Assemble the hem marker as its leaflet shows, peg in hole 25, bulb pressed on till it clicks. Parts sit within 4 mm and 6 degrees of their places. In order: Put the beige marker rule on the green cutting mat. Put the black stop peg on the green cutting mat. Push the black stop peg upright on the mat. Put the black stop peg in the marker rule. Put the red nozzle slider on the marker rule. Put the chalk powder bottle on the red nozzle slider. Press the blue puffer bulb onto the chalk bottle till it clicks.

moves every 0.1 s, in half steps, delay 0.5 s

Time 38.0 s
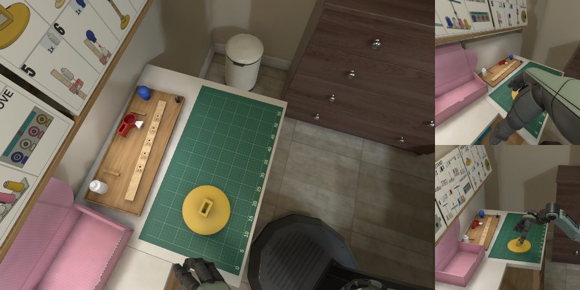C570 R482645218446584491490505599115t519487648i527625649m505626650r484626645e581654215

hold
B500500499
B500500495
B501500490
B502500485
B502500481
B502500477
R501500502 B503500472
B503500467
B503500463
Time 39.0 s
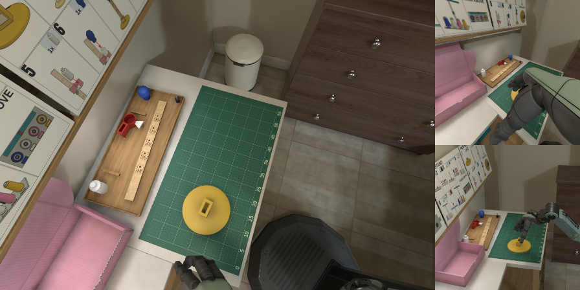C570 R482645221446584492492505600115t519487648i527625649m505626650r484626645e581654216

B504500460
B505500456
B505500452
B505500449
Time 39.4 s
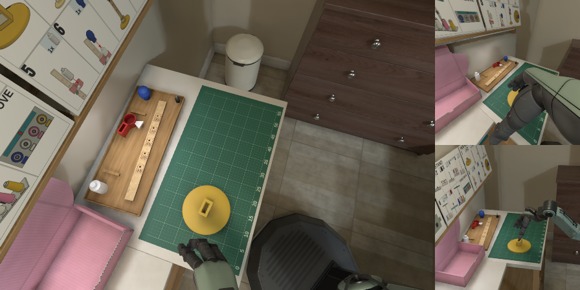C570 R483645231446584496500505600115t519487648i527625649m505626650r484626645e581654219

B505500446
B506500443
R501500502 B506500440
B506500438
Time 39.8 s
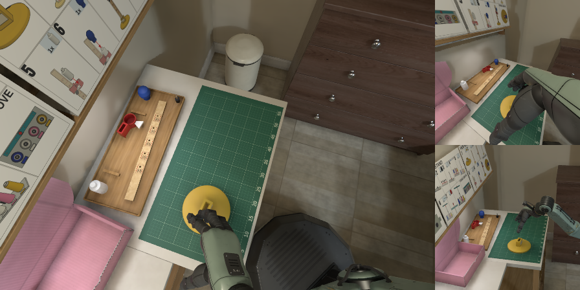C570 R486645249446584503513505599115t519487648i527625649m505626650r484626645e582654224

B506500436
B507500434
B507500432
B507500432
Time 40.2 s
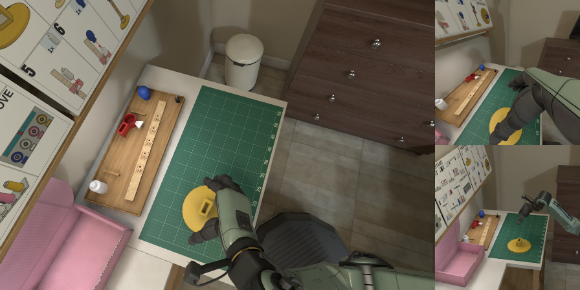C570 R493645271447584512530505595115t519487648i527625649m505626650r484626645e584654231

B507500431
B507500430
B507500429
B507500430
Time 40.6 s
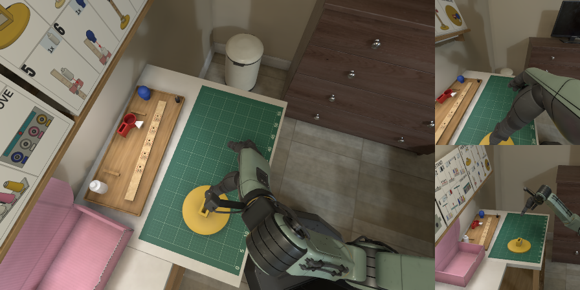C570 R507645296450584523548505588115t519487648i527625649m505626650r484626645e587654238

B507500431
B507500431
B507500432
B507500433
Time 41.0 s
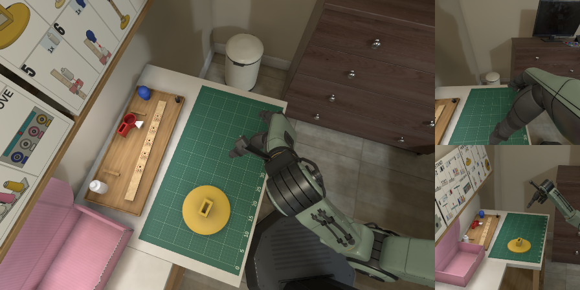C570 R526645318456584533566505575115t519487648i527625649m505626650r484626645e592654245

B507500434
B506500437
B506500439
B506500442
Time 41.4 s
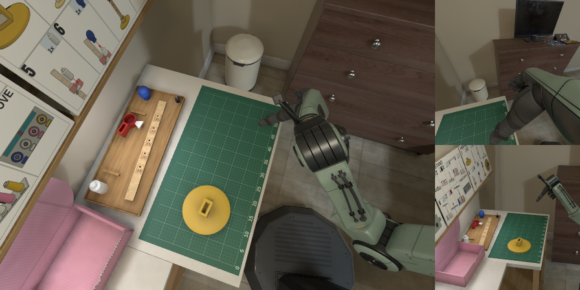C570 R549645336464584541580505560115t519487648i527625649m505626650r484626645e598654250

B506500445
B506500449
B505500451
B504500455
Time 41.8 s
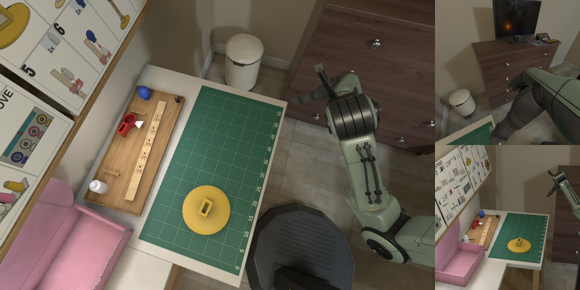C570 R574645348473584547590505543115t519487648i527625649m505626650r484626645e605654254

B504500459
R497498500 B504500463
B504500467
B503500472
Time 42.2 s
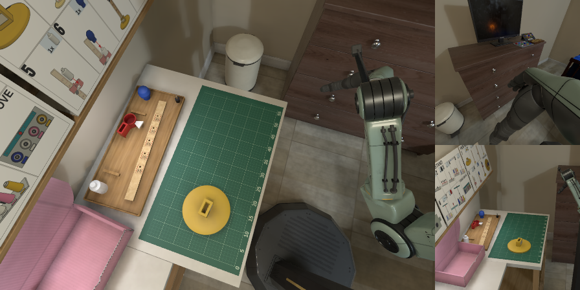C570 R596645354481584551596505527115t519487648i527625649m505626650r484626645e611654256

B503500476
B502500481
B502500485
B501500490
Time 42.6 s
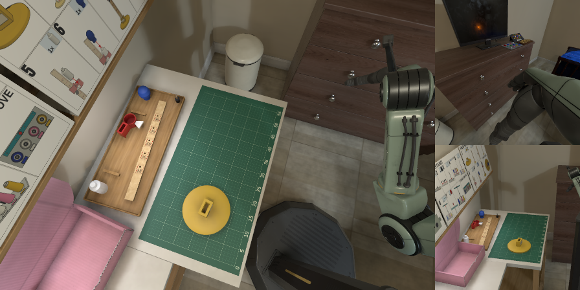C570 R613645356488584553599505515115t519487648i527625649m505626650r484626645e615654257

B501500495
B501500500
B502500506
B505500512
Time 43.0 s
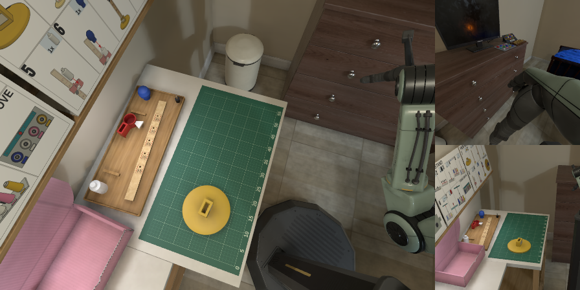C570 R623645356491584554600505508115t519487648i527625649m505626650r484626645e618654257

B508500519
B511500524
R498502501 B514500530
B517501536
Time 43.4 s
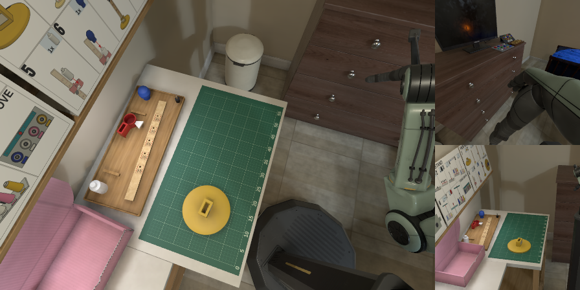C570 R625645356492584554600505507115t519487648i527625649m505626650r484626645e618654258

B519501541
B521501545
B523501549
R498500501 B525501554
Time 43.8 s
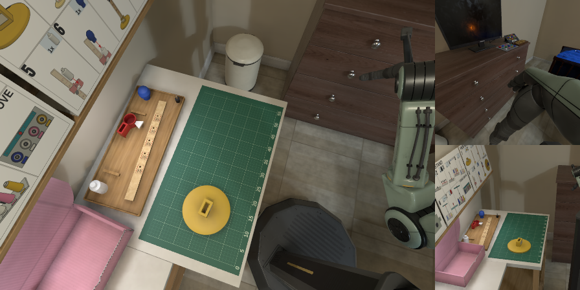C570 R619645360489584553599505513115t519487648i527625649m505626650r484626645e619654262

B527501558
B529502562
B529502564
B530502564
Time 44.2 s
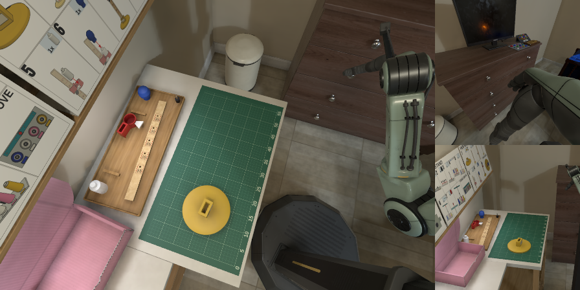C570 R606645367482584551596505526115t519487648i527625649m505626650r484626645e620654270

B530502565
B531502567
B531502567
B530502566
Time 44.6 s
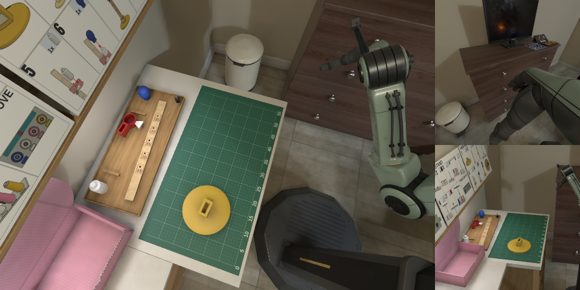C570 R587645373472584547590505544115t519487648i527625649m505626650r484626645e619654281

B530502565
B529502563
B528502561
B526502558
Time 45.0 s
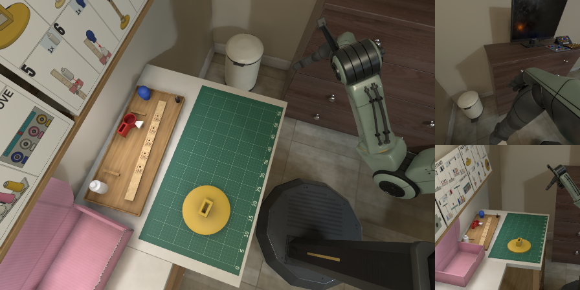C570 R566645377463584540579505561115t519487648i527625649m505626650r484626645e616654293

B525502554
B523502549
B521501544
B518501540
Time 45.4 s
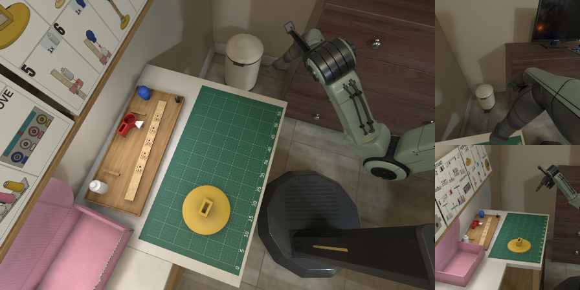C570 R545645376456584532565505576115t519487648i527625649m505626650r484626645e610654304

B516501536
R502498499 B513501531
B510501524
B508501518
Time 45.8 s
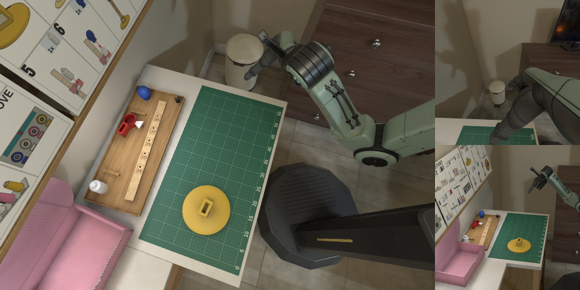C570 R527645372451584525552505585115t519487648i527625649m505626650r484626645e604654311

B505501512
R501500502 B502501506
hold
hold
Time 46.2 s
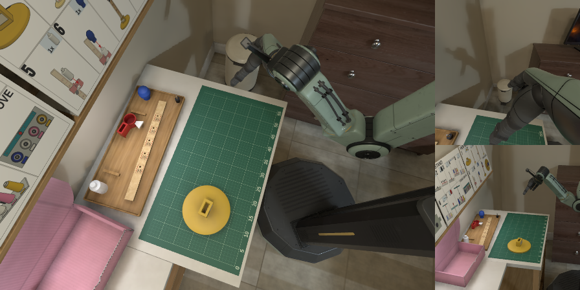C570 R518645368449584520543505590115t519487648i527625649m505626650r484626645e601654315

hold
hold
hold
Rm500499500 B500500500
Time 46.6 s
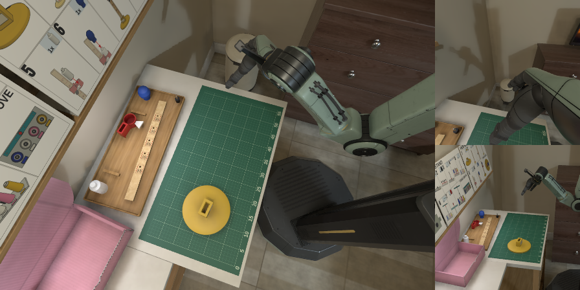C570 R515645367449584518540505591115t519487648i527625649m505626650r484626645e600654316

Ri498500500m500486501r500492501
Ri495500500m501449485r500462497
Ri493500499m502433456r502429468
Rm502451448r502439444
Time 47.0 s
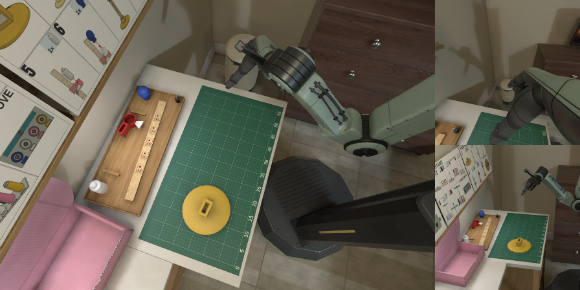C570 R515645367449584518540505591115t519487648i527625649m505626650r484626645e600654316

Rm502481463r504470443
Rr501494468
Rm500499493
Rm500500495
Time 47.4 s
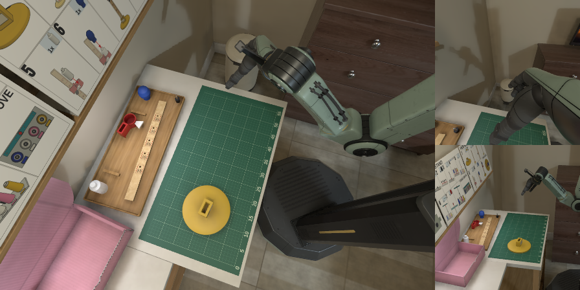C570 R515645367449584518540505591092t519487648i522625649m506571631r483579638e600654316

hold
hold
hold
R494502499500496500500t500503501i500491502
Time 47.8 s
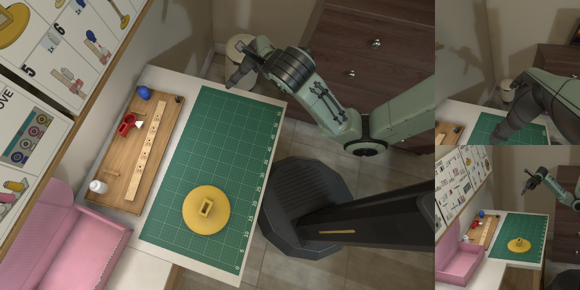C570 R515645367449584518540505591082t520487647i520625648m508552593r486548581e600654316

R489506498502492499500t500506501i500487502
R479514498502484496500t500509501i500486501
R469520496502478496500t500510500i500489500
R458524494505472496500t500510500i500490500
R450528493505466496500t500510500i500490495
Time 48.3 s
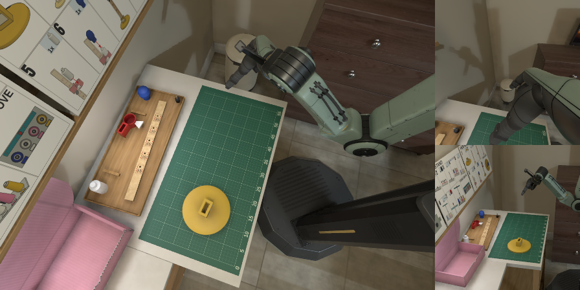C570 R515645367448584518540505592082t520487648i520625648m508552590r486548580e600654316

R448530494504462495500t500510500i500490489
R448530494504462495500t500509497i501491484
R447530492504462495500t500510490i502492486
R447532492505462496500t501511483i501497492
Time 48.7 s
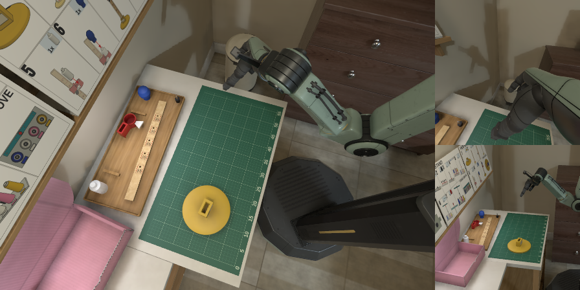C570 R509648366449585512527502596061t520499649i520607650m508552590r486548580e601654316

R447530492505462496500t502509484i501496498
R447530492504462495500i500497500
R445530494504462495500t501504496
R444530492505462496500t500503499
